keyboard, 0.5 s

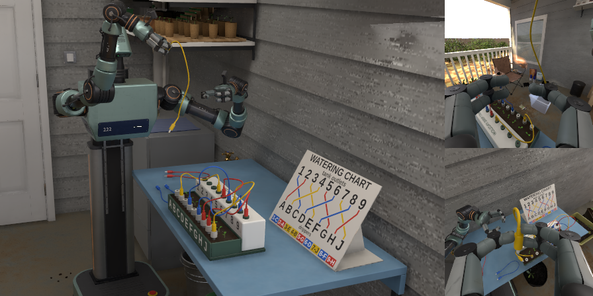R -179 220 1975, 83 55 0, -5 8 -100, 6, tips 0 -13 128, 12 9 130, -12 11 130. L -33 406 2066, -45 4 -89, -89 6 46, 28, tips 0 23 129, 12 -22 130, -12 -22 131. Base. Camera 842, 1 28 96, 100 -2 0

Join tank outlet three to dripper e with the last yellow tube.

R> d19 r46 w37 k3 e8 j4 x6 L> a32 f53 w18 i6 q1 j1 x1
